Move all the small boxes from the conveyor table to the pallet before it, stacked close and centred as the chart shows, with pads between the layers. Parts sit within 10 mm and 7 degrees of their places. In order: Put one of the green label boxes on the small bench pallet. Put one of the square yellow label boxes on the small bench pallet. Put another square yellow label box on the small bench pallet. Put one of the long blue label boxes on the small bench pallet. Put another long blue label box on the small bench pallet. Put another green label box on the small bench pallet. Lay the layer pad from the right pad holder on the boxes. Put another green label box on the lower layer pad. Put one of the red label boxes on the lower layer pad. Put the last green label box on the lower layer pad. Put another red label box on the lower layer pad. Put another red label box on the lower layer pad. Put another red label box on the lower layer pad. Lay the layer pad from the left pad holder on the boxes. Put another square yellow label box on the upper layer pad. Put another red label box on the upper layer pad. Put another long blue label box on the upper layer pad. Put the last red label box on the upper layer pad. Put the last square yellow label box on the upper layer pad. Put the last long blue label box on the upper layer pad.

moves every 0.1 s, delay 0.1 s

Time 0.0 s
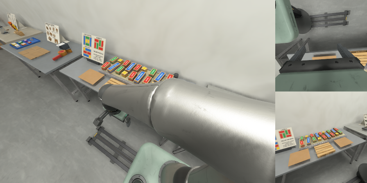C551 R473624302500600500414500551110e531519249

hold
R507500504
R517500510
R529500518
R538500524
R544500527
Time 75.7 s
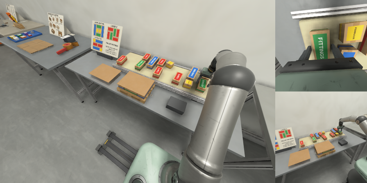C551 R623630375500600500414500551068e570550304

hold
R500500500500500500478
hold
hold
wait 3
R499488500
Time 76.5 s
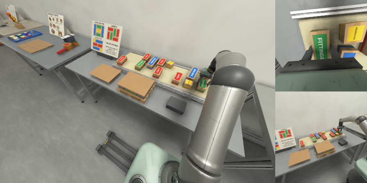C551 R623630375500600500414500551055e570550304

R497475501
R486465501
R472465502
R459475503
R452489504e472487493
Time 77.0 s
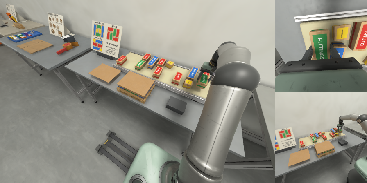C551 R614615375500600501414500551055e564544299

R449496504e472489494
R447499504e475489493
R447500504e477490493
R447500504e478492494
R448499504e479494495
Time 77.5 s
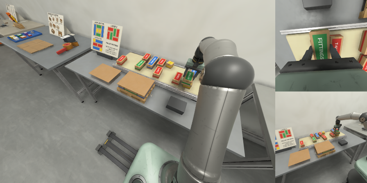C551 R585613378500600500414500551055e549538295

R448499504
R448500504
R447500504
R447499505
R448499504
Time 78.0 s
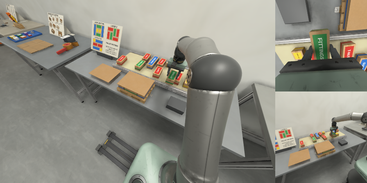C551 R556613380500600500414500551055e538536293

R448501504499500501500
R447502504
R448503504
R448503504
R449504504
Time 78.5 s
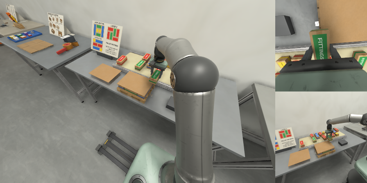C551 R526614383500600499414500551055e528539295

R451504504
R462503503
R476502502
R489501501
R497500500
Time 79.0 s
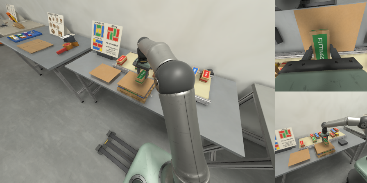C551 R506616384500600499414500551055e521542297

hold
hold
R500506500501501499500
R500512500
R499512500
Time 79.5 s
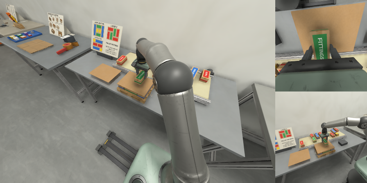C551 R505619384500600500415500552055e520542297

R500510500
hold
R500502500500500500510
hold
hold
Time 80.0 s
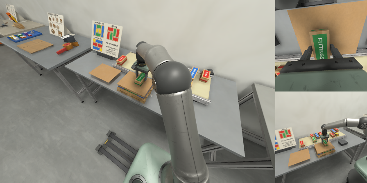C551 R505622384500600500415500552065e520543297

hold
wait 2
R500489500e497498497
R500479500
R500478500
R501482501
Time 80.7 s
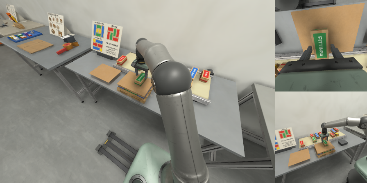C551 R505615385500600500414500552065e520542296

R500489500
hold
hold
B500501500
B501507500
B501517500
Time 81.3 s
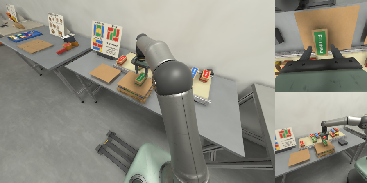C551 R505612385500600501414500552065e520542296

B500530500
B500541500
B500549500
R500500500 B500556500
B500560500
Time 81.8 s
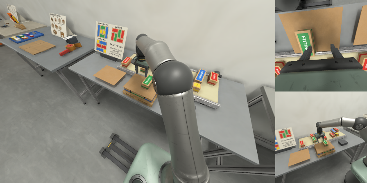C551 R505612385500600500414500552065e517542298

B501562500
B501561500
B500558500
B500553500
B500545500
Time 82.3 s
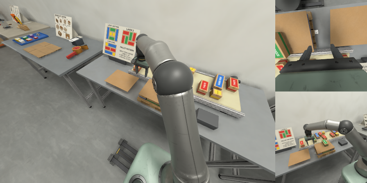C551 R505612385500600500414500552065e518542297

B500536500
B500525500
B501513500
hold
hold
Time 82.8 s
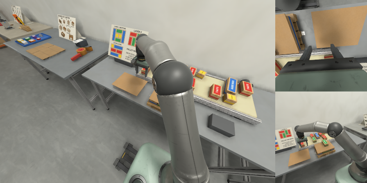C551 R505612384501600500415500552065e520542296

hold
hold
hold
R512501502501500500500
R527502505502500499500
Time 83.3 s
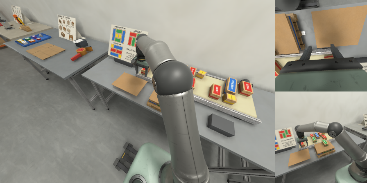C551 R506612385500600501414500552065e521541296

R540502508502500498500
R548503510502500498503
R553504511503501498500
R554504511504501498500
R554504511503500498500
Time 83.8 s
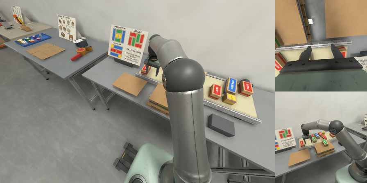C551 R531614390504600506415500552068e530540297

R554504511503500498500
R553504510503500498500
R553503510504500498500
R553503511504501498500
R554503511503501498500
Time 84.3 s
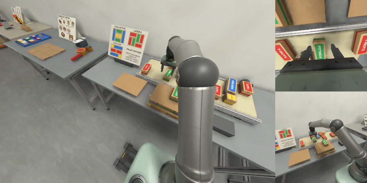C551 R561616395507599512415500553068e541543302

R554504511503500498500
R553503511504500498500
R553503511504501498500
R554504511503501498500
R552504511503500498500
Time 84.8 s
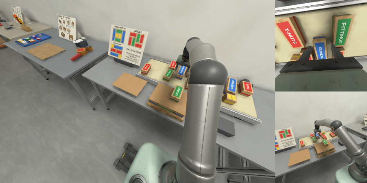C551 R591618401511598518416500554068e555550308

R549504510503500498500
R538503507503500498500
R525502505
R512500503501500499500
hold
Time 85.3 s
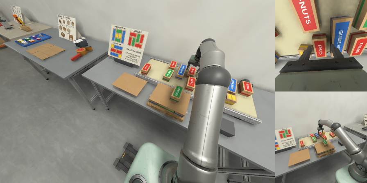C551 R612620406513597521416500553068e565558312

R500499500
hold
hold
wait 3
R501500499
hold
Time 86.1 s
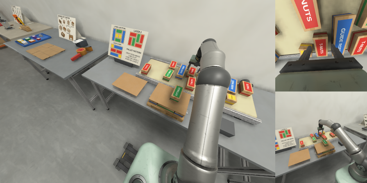C551 R613620405514597522416500554068e565557312

hold
hold
R502510502
R504520504
R504523505500501500500
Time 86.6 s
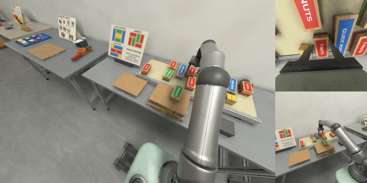C551 R614624406514597522416500554068e566559313

R503518504
R502510502
R500504501
R499500500
R500500500500500500478
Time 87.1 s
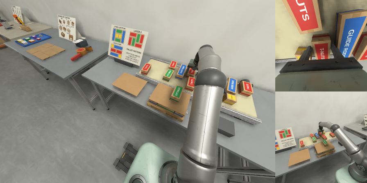C551 R614629407514597522416500554068e566562314

hold
hold
hold
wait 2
R500489500
R499476499500501500500
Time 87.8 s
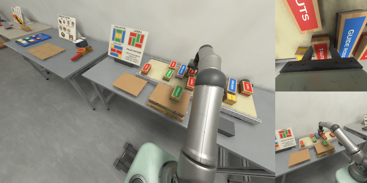C551 R614628407514597521416500554055e566561314

R491465495501505500500
R482464490501511500500
R476473487500515500500e473479490
R474485486500517500500
R473492485500517500500
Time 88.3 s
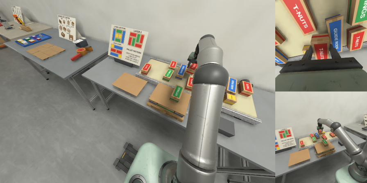C551 R605613402518596519430499571055e556551309

R474494484500518500500
R473496485499518500500
R472496485499517500500
R473495484500517500500
R473495484500518500500
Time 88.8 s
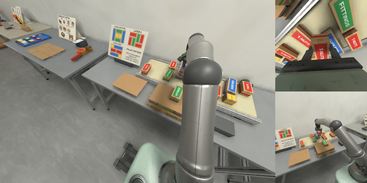C551 R590610393523597511458499591055e542544303

R472496484500518500500
R472496485500517500500
R473495484499517500500
R473495485499518500500
R472495485500518500500
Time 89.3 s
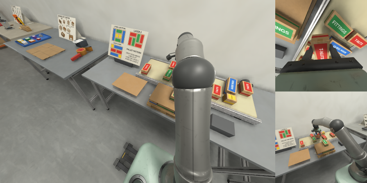C551 R574608385526597502492500600055e532540297

R472496484500517499500
R472496484500517500500
R472495485500518500500
R473496484500518500500
R472498484499517500500
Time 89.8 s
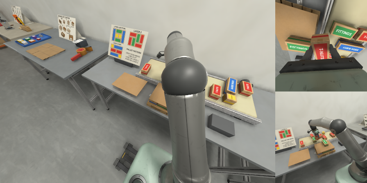C551 R558606376525597494526499597055e523537292

R473499485499517500500
R474500486500516500500
R479503489500512500500
R487504493500508500500
R494503497500504500500
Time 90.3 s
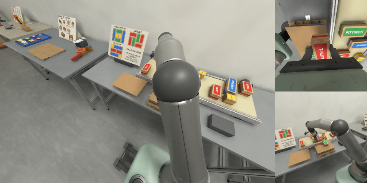C551 R546607369523597487550500587055e518537288

hold
R500500500
hold
R500501500
R500508500499501500500
R500517500e494506505
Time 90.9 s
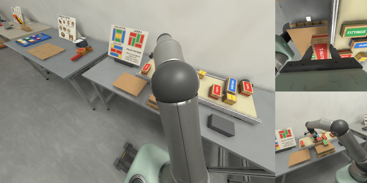C551 R546608369522597487552500586055e517537289

R500525500
R499528500
R500523500
R500515500
hold
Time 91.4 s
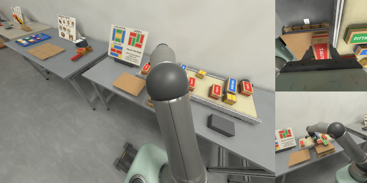C551 R546621369522596486552500586055e515540292

R500501500500500500510
R500500500501500500509
hold
hold
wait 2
R499488500
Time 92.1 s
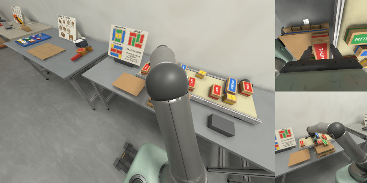C551 R546621369522597487552500586064e515540291

R500477501
R502476503499496501500
R504482506499491502500
R505489510499487502500
R507497512499483503504
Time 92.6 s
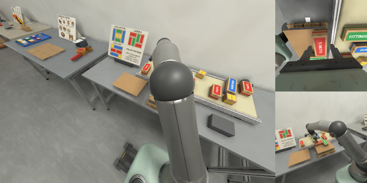C551 R547611371522597488543501590064e518538291

R507502513499482503500
R507500513500482503500
R506501513500482504500
R507501513499482504500
R507501513499482503500
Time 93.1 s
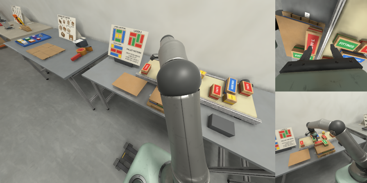C551 R550611378518598494510505599064e524539294

R506501513500482503500
R507501512500482503500
R507501513499482503500
R506503513499482503500
R506505513499482504500
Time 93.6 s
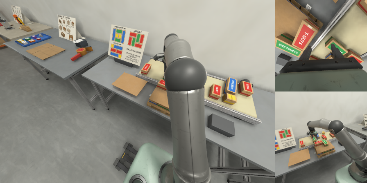C551 R554612386514599498471506595068e530542299

R507507512499482504500
R507508512499482503500
R506507513500482503500
R506507513500483503500
R507507512499483503500
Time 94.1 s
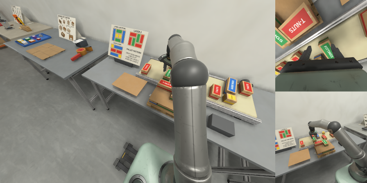C551 R558616392508600500442505581068e536546305

R506507512499482504500
R506508512500482504500
R506507511500483503500
R505505508499487502500
R503503505499492501500
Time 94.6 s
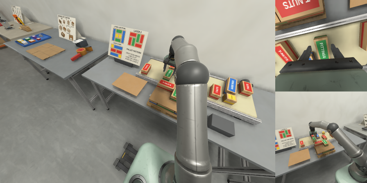C551 R561620399502600500418501558068e543552311

R501501503500496501500
R501501501
hold
hold
hold
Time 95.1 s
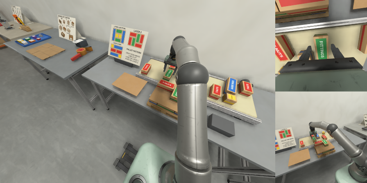C551 R562620400500600500415500553068e544553311

R500510500
R500520501
R500522501
R500518500
R500510500
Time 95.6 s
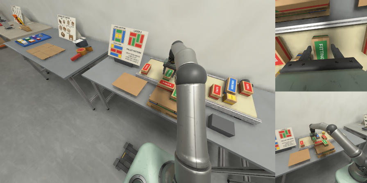C551 R562629400500600500415500553068e544555313

R500503500
hold
R500499500500500500478
hold
R500500500
hold
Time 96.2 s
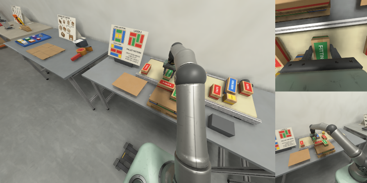C551 R562630400500600500415500553055e544555313

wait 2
R500489499e497497498
R499477497e496493494
R495466487
R493462476
R490462468
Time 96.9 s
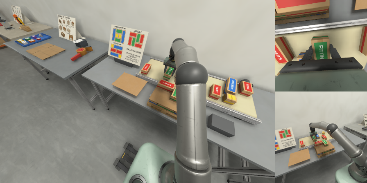C551 R561619396500600500415500553055e541547306

R488468463500499500500
R486478458
R485488453
R485496452
R485498451
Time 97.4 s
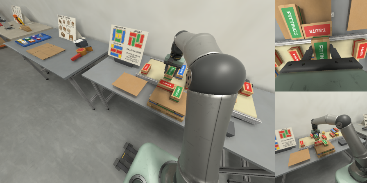C551 R553606373500600501415500552055e538529282

R485499451500499501500
R484499451
R485499453
R486500456
R489503466
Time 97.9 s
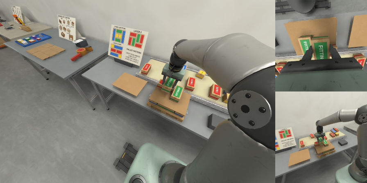C551 R545606346500600501414499552055e541520257

R493505479
R497503491
hold
hold
hold
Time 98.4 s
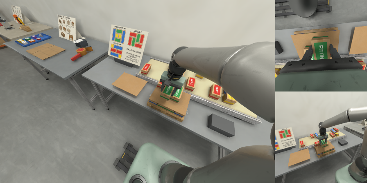C551 R542607338500600501414499552055e542519252

R500509500
R500519500
R500526501500499499500
R500528501
R500522501500500500500
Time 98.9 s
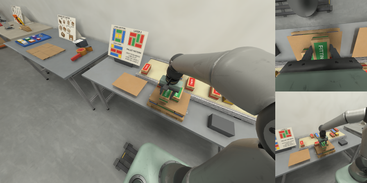C551 R542618338500600500414500551055e540520257

R500514500
R500506500500500500500
R500502499500500500510
hold
hold
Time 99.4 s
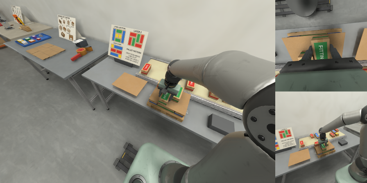C551 R542622338500600500414500551065e540520258

hold
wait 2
R500488500
R501476502
R504475511501500499500
R509480523503500498500
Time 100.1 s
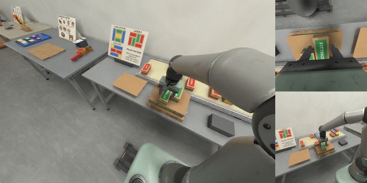C551 R543614340501600501414500551065e541520257

R514489537505499497500
R518496546507499496503
R520500551508499496500e492510533
R521499551508498496500
R520500552508498496500
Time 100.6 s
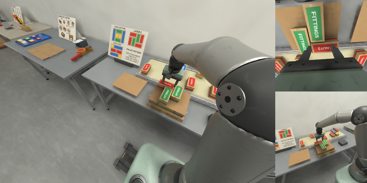C551 R553611365507599513413500549068e538524272

R521501552508499496500
R520504552509499495500
R519508552509499495500
R520508551508499496500
R520508551508499496500
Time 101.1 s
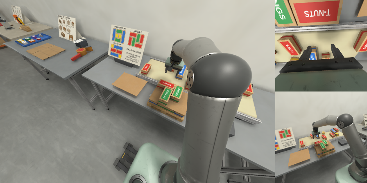C551 R564614393515595527412500547068e538535292

R520508551509499496500
R520508551509498496500
R520508550508498496500
R518508547508499496500
R513506536507499497500
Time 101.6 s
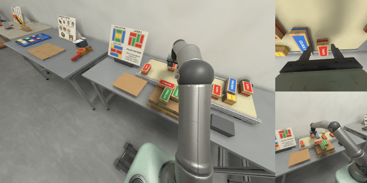C551 R575618421521589541411500545068e543551310

R508503524505499498500
R505501513
hold
hold
hold
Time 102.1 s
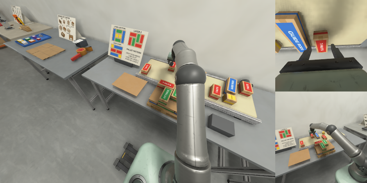C551 R578619427522587545410500544068e545556314

hold
R502506504
R503513507
R504517508500501500500
R504516508
R504514508
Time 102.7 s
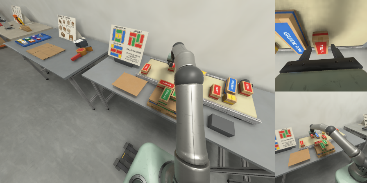C551 R579625430522587545411500545068e546562317

R503512506
R501506503
hold
hold
R500500500500500500478
